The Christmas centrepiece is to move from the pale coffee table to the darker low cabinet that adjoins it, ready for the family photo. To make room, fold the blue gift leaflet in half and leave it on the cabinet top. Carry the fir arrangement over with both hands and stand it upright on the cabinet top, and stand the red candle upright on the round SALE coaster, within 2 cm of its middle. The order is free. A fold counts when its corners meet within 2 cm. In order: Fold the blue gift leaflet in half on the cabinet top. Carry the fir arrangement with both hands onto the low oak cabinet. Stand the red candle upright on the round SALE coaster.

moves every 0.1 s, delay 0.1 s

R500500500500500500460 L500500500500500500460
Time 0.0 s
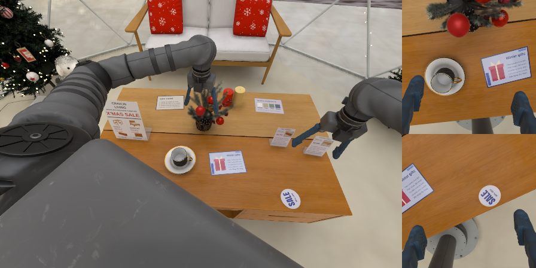C556 R604633324500600500594500466124e636562247 L502636378500600500594500466124e423577351

R497506503502498500460 L496503494501502499460
R492514507505495500460 L491509485504505498460
R485526512508490500500 L483516473507510496460
R480536517512486500460 L477523463509514494460
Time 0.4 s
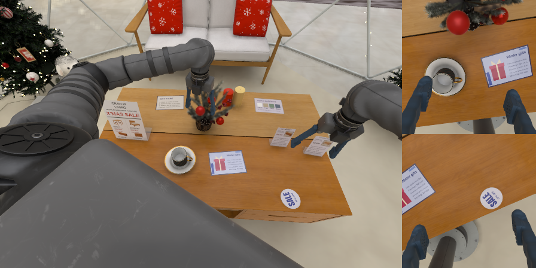C556 R603635325500600503595501469108e636563246 L500638376501600502593500463089e421577350

R476542521514484500460 L472526456510516493460
R475545522515483501460 L471528452511517492460
R474546523516483501460 L470528451512518492460
R473547523516482501460 L470528450512518492460
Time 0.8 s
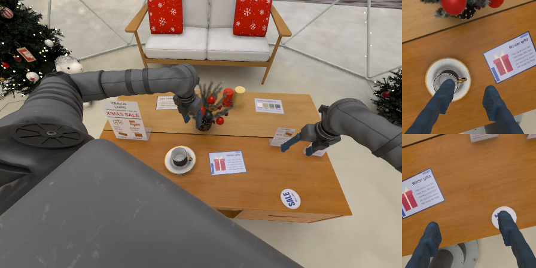C556 R595649331498599517599505487075e634574246 L491646362510599513585498448036e405579341

R473547523516482500460 L472528451512518492474
R473546523516482500460 L474529451511519491500
R473546523517483500473 L478531450509519492500
R473547522517482500500 L483534449507519492500
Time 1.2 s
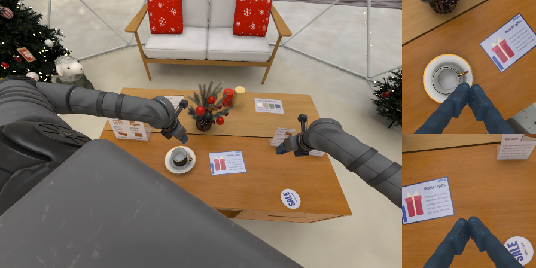C556 R587664339492594532600506508000e629587244 L482656346523595523573500431000e388573329

R474547522517482500500 L489538450505519493500
R474547522516482501500 L493542451504519494500
R474547521515484501500 L496544452503519495500
R475548519514486500500 L497545451502519495500
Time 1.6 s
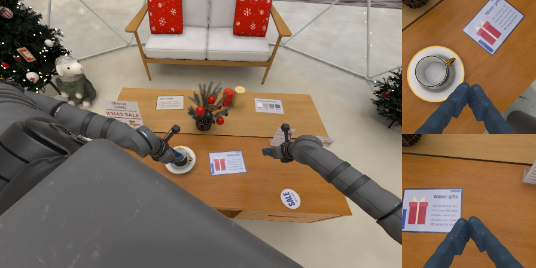C556 R578679346483587546596504528000e623599243 L478669330534591523556499417000e382571323

R477550516510490500500 L497545451502519495500
R478551514506494500500 L497546451502519495500
R480553511 L498546452502519494500
R481554510 L498545452502518494500
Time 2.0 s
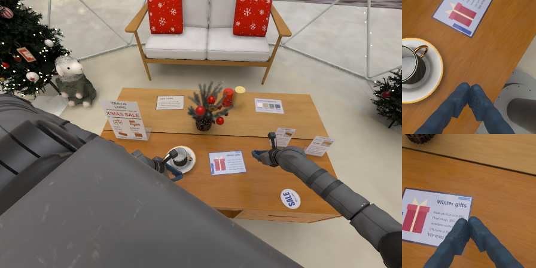C556 R570695351477582552592501539000e613608245 L478684314544588517538499407000e382578318

R483550508 L497541455502517495500
R485543507e466513518 L497536461502515496500
R490531505 L498526472501511497500
L499515484
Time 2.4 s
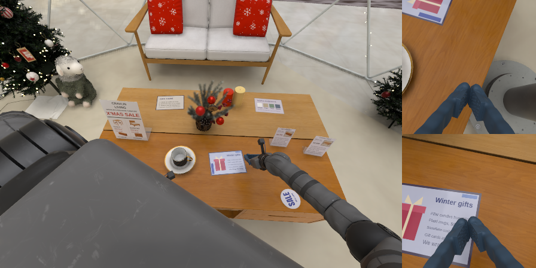C556 R565711354477582552592501540000e601614251 L477697300551585510520500402000e382587313

hold
hold
R500501500
hold
R499503500500499500500
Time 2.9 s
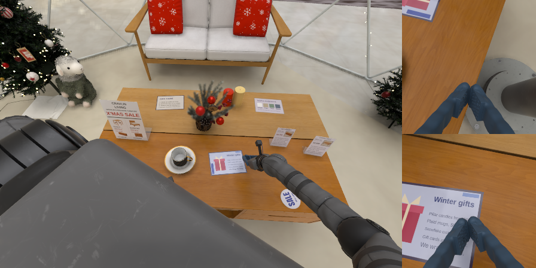C556 R564714354477582552592500539000e597615253 L477700297553585508516500401000e382589311

R498511500500497500500
R497519500500494500500
R497525501500492500500
R497525501501492500500
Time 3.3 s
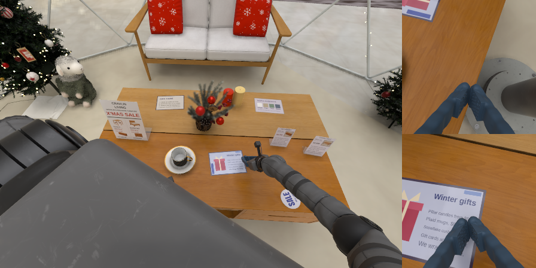C556 R563718354475582551590501543000e595615254 L477700297553585508516500401000e382589311

R498518500501494500500
hold
hold
hold
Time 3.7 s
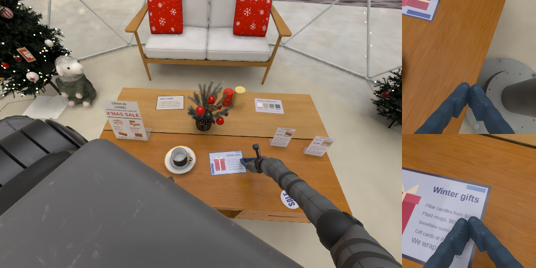C556 R562723354472582550587500549000e587617257 L477700297553585508516500401000e382589311

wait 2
R500501500
R500503500
R500504500
R500506500
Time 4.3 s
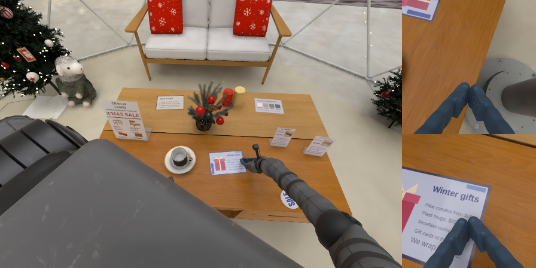C556 R562724354472582550587500549000e586617257 L477700297553585508516500401000e382589311

R500506501
R500508501
R500508500
R500500499
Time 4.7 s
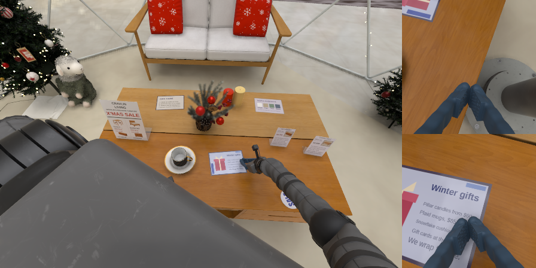C556 R562725355472581550587500549000e583618258 L477700297553585508516500401000e382589311

hold
hold
hold
hold
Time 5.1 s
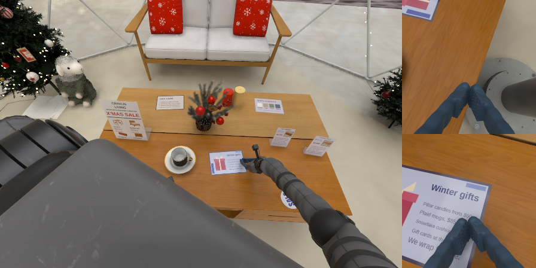C556 R562725355472582550587500549000e583618258 L477700297553585508516500401000e382589311

hold
R500501499
R500502498499500500500
R500502490
R499502480
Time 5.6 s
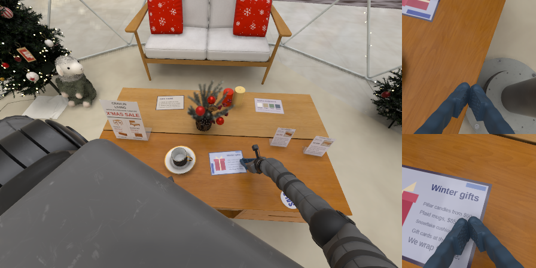C556 R562725355472582550587500549000e584618258 L477700297553585508516500401000e382589311

R499502468
R498502458
R497502451
R496502448
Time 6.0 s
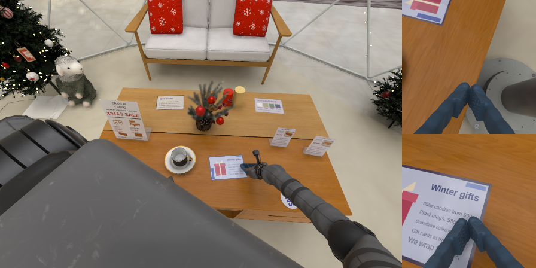C556 R562725345472582550587500549000e593618252 L477700297553585508516500401000e382589311

R496502447
R497502448
R497502449
R498502449
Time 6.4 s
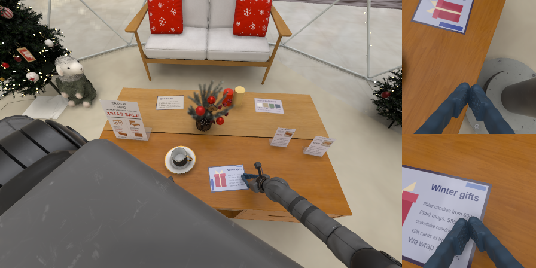C556 R561725329472582550587500549000e603621237 L477700297553585508516500401000e382589311

R498502449
R498502449
R498502449
R498501451 L501501499
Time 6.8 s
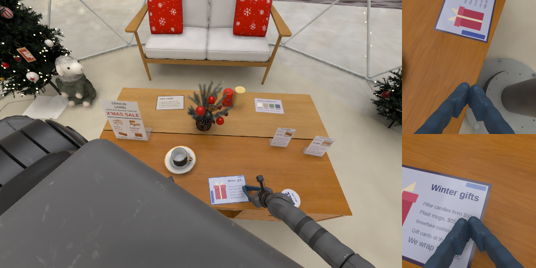C556 R561725313472582550587500549000e607623221 L477700297553585508516500401000e382589311

R498501456 L505504496500500499500
R498501464 L509508492500500498500
R499497476 L515513488501500496500
R499492487500498500500 L520516484501500495500
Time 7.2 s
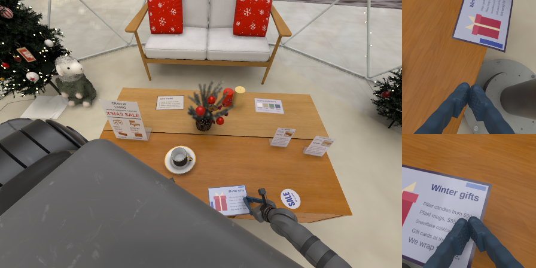C556 R560725300472582550587500549000e609623207 L479701296554584508516499401000e383591310

R498492497500493500500 L523518482501500494500
R498494503500487500500 L524519480501500493500
R498497506500482500500 L524520481501500493500
R499498507500480500500 L524520480501500493500
